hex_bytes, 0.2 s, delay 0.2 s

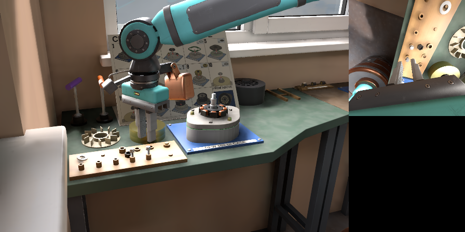R -68 316 695, 1 100 0, -74 1 67, 22. Base. Camera 396, 0 36 93, 100 1 0

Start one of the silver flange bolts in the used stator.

7F97F586A800800800CC5800800800
